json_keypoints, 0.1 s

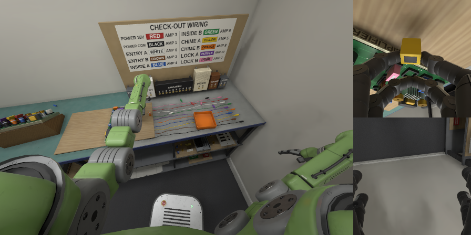R 319 -543 126, 0 0 -100, 98 20 0, 126, tips 18 -74 147, 18 74 147, -18 74 147, -18 -74 147. L 603 327 77, -29 29 -91, -69 -72 0, 19, tips 19 15 147, 18 -20 147, -18 -4 143, -18 6 143. Base. Camera 109 5 717, 61 6 -79, 9 -100 0
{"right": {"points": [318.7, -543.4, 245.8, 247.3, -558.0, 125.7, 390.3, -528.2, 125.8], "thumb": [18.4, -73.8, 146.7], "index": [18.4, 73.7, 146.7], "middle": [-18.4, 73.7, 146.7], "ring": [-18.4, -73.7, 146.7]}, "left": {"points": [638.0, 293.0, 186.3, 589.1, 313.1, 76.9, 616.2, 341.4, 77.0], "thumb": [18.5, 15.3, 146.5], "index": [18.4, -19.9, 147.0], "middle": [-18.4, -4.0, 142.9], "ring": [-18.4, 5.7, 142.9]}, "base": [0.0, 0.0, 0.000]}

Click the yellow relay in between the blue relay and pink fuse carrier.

{"right": {"points": [318.8, -542.7, 246.1, 247.3, -557.5, 126.0, 390.3, -527.7, 126.1], "middle": [-18.4, 73.6, 146.7]}, "left": {"points": [623.6, 326.6, 205.6, 573.6, 335.2, 96.1, 583.1, 357.5, 96.2], "thumb": [18.5, -11.7, 132.5], "index": [18.4, 21.2, 124.1], "middle": [-18.4, 23.2, 124.3], "ring": [-18.4, -21.7, 125.1]}}
